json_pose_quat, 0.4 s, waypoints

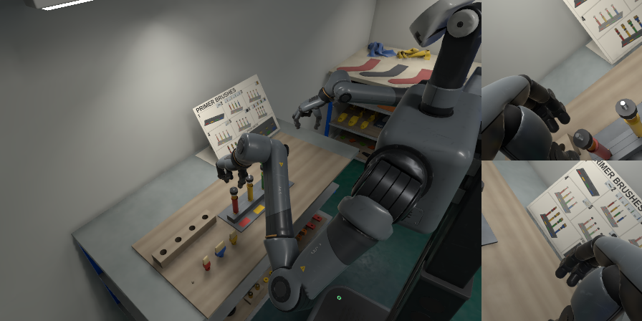R 476 -311 173, 1 0 -100, 94 35 0, 55, tips 16 10 124, 27 82 124, 6 82 124, -13 40 67. L 509 152 207, 0 -1 -100, -99 14 0, 34, tips 16 -22 123, 26 -72 125, 6 -71 124, -13 -40 67. Camera 38 711 875, 48 -61 -63, -81 -58 -6
{"right": {"position": [0.476, -0.311, 0.173], "rotation": [0.003, 0.572, 0.820, 0.001], "gripper": 0.055, "thumb": [0.016, 0.010, 0.124], "index": [0.027, 0.082, 0.124], "middle": [0.006, 0.082, 0.124], "ring": [-0.013, 0.040, 0.067]}, "left": {"position": [0.509, 0.152, 0.207], "rotation": [0.004, 0.655, -0.755, 0.004], "gripper": 0.034, "thumb": [0.016, -0.022, 0.123], "index": [0.026, -0.072, 0.125], "middle": [0.006, -0.071, 0.124], "ring": [-0.013, -0.040, 0.067]}}

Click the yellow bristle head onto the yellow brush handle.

{"right": {"position": [0.476, -0.311, 0.174], "rotation": [0.004, 0.572, 0.821, 0.000], "thumb": [0.017, 0.011, 0.124], "index": [0.026, 0.082, 0.124], "middle": [0.006, 0.083, 0.124]}, "left": {"position": [0.470, 0.232, 0.125], "rotation": [0.001, 0.669, -0.743, 0.006], "index": [0.026, -0.071, 0.125]}}
